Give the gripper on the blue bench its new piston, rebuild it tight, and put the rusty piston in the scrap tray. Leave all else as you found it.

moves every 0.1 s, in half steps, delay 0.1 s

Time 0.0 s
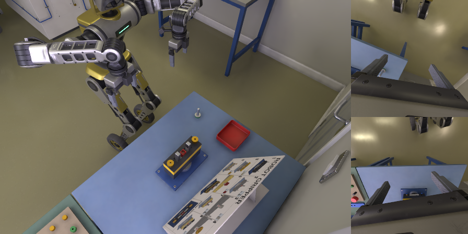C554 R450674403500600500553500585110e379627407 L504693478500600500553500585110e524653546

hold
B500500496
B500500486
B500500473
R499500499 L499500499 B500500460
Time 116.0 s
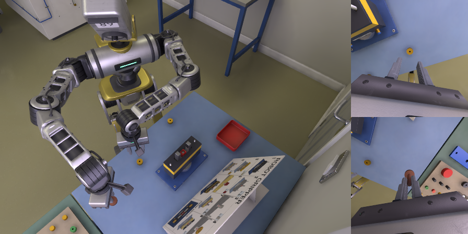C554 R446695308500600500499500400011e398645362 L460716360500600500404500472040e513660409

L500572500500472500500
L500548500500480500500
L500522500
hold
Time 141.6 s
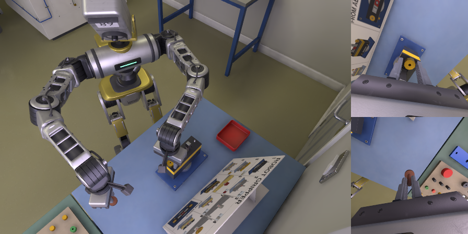C554 R446695308500600500499500400011e398645362 L495710345500600500404500528035e522659412

L500500500500380500500
L500500500500380500500
L500500500500380500500
L500498500500380500500e497486503
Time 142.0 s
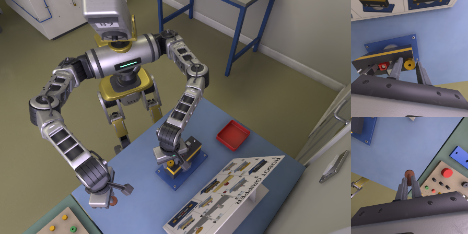C554 R446695308500600500499500400011e398645362 L495710345500600500418500442035e522658412

L500498500500380500500
L500500500500380500500
L500500500500380500500
L500500500500382500500
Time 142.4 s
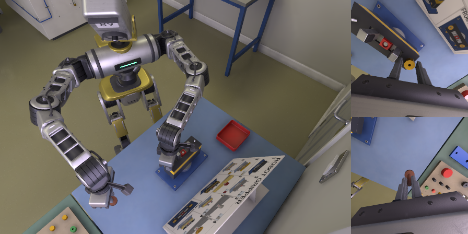C554 R446695308500600500499500400011e398645362 L495710345500600500483500401035e521656413

L499500501500382500500
L499500501500380500500
L500500500500388500500
L500500500500430500500
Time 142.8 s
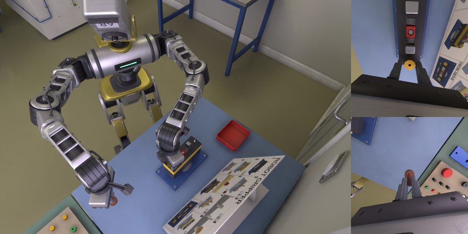C554 R446695308500600500499500400011e398645362 L495710345500600500566500425035e521655413

L500500500500474500500
hold
hold
L500500500500544500479
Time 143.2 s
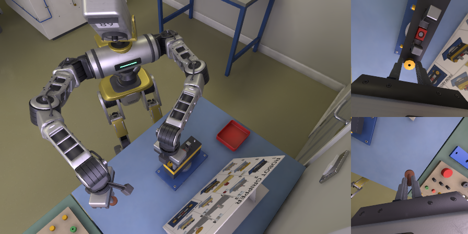C554 R446695308500600500499500400011e398645362 L495710345500600500580500440035e521654413

L500500500500588500500
L500500500500604500500
L500500500500604500500
L500500500500604500500
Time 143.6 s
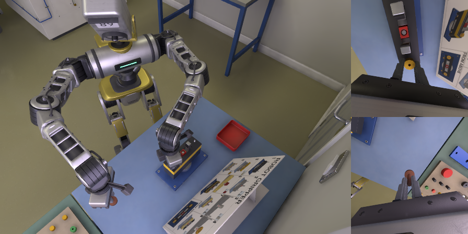C554 R446695308500600500499500400011e398645362 L495710345500600500531500405026e521655413

L500500500500606500500
L500500500500606500500
L500500500500604500500
L500500500500604500500
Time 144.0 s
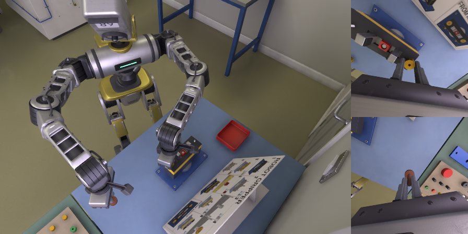C554 R446695308500600500499500400011e398645362 L495710345500600500447500415026e522657413

L500500500500604500500
L500500500501604499500
L500500500501606499500
L500500500500606500500
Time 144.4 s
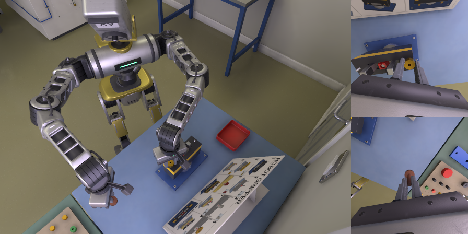C554 R446695308500600500499500400011e398645362 L495710345500600500405500468026e522658413

L500500500500604500500
L500500500500604500500
L500500500500604500500
L500500500500604500500
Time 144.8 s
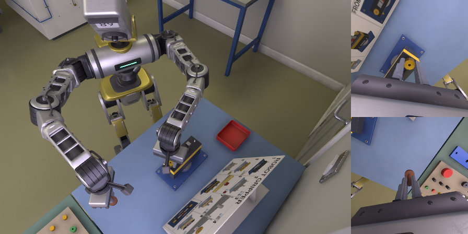C554 R446695308500600500499500400011e398645362 L495710345500600500410500544026e522659412

L500500500500602500500
L500500500500590500500
L500500500500576500500
L500500500500570500500
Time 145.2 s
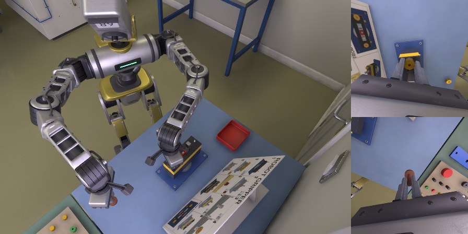C554 R446695308500600500499500400011e398645362 L495710345500600500460500592026e522659412

L500500500500570500500
L500500500499570499500
L500500500499568499500
L500500500500552500500
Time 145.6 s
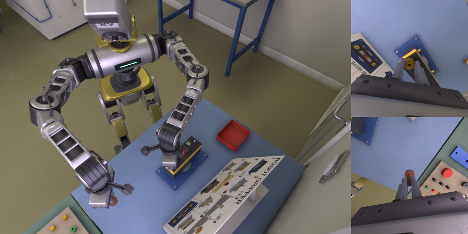C554 R446695308500600500499500400011e398645362 L495710345500600500515500599026e522660412

L500500500500536500500
L500500500500492500500
hold
hold
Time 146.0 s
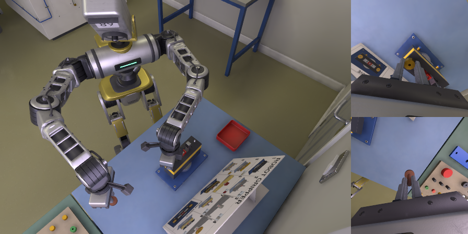C554 R446695308500600500499500400011e398645362 L495710345500600500520500598026e522660412

hold
hold
L500500500500498500510
L500500500500498500509
hold
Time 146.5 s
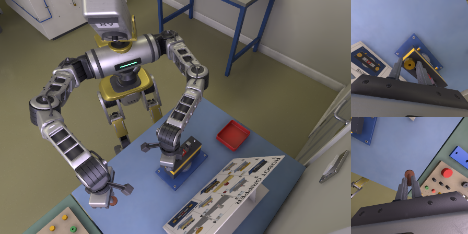C554 R446695308500600500499500400011e398645362 L495710345500600500519500598036e522660412

hold
L500498500
hold
L500490500
L500464500
L500440506500496500500
